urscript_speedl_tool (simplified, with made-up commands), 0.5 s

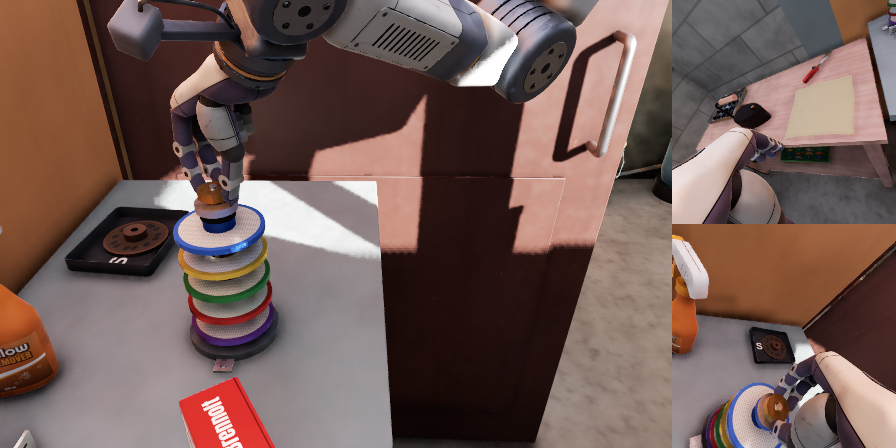R -120 223 442, -2 100 1, -69 -2 73, 20, tips 13 29 124, 23 68 126, 3 60 124, -10 43 56, -22 42 51. L 246 193 -19, 0 100 0, 85 0 53, 96, tips 15 12 123, 21 -106 124, 4 -106 125, -13 -107 122, -28 -104 102. Base. Camera 410, -1 52 85, 100 1 0

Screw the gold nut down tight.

right: speedl(in_tool([-0.004, -0.001, 0.002, 0.00, 0.00, -0.02]), a=5)
right: rq_move(251)
right: set_thumb([0.000, 0.000, 0.000])
right: set_index([0.000, -0.003, 0.000])
right: set_middle([0.002, 0.001, 0.000])
right: set_ring([0.000, 0.000, 0.000])
right: set_little([0.000, 0.000, 0.000])
left: speedl(in_tool([0.000, 0.000, 0.000, 0.00, 0.00, 0.00]), a=5)
left: rq_move(0)
left: set_thumb([0.000, 0.000, 0.000])
left: set_index([0.000, 0.000, 0.000])
left: set_middle([0.000, 0.000, 0.000])
left: set_ring([0.000, 0.000, 0.000])
left: set_little([0.000, 0.000, 0.000])
set_base([0.000, 0.000, 0.000])
